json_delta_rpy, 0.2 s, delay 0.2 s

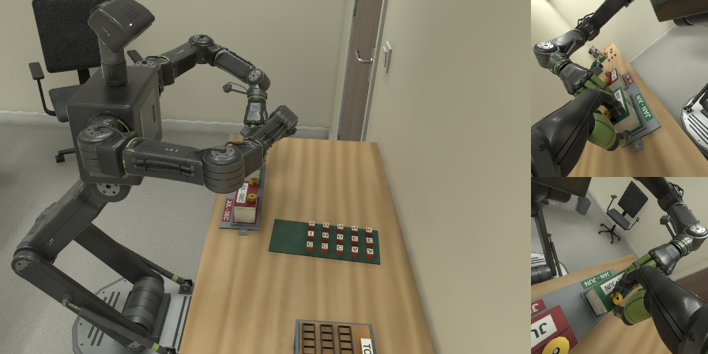R 403 56 88, -4 6 -100, -50 86 7, 15, tips 10 31 123, 24 61 125, 6 61 124, -10 41 59, -21 40 54. L 372 169 76, 0 -27 -96, -1 96 -27, 33, tips 16 -23 124, 24 -71 125, 6 -69 125, -10 -40 66, -22 -39 60. Base. Camera 469 -1238 880, -2 84 -55, 100 5 3

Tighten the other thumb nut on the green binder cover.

{"right": {"position": {"x": 0.9, "y": -0.7, "z": -0.3}, "rotation": {"roll": 0.0, "pitch": 0.1, "yaw": -14.2}, "grip": 0.00, "thumb": {"thumb_x": 2.7, "thumb_y": 2.6, "thumb_z": -1.6}, "index": {"index_x": -0.5, "index_y": -1.2, "index_z": -1.0}, "middle": {"middle_x": 0.3, "middle_y": -0.9, "middle_z": -0.7}, "ring": {"ring_x": -0.4, "ring_y": 0.8, "ring_z": -1.0}, "little": {"little_x": -0.4, "little_y": 1.0, "little_z": -0.9}}, "left": {"position": {"x": 0.4, "y": 0.3, "z": -0.3}, "grip": 0.37, "middle": {"middle_x": -0.1, "middle_y": -1.0, "middle_z": 0.6}}}
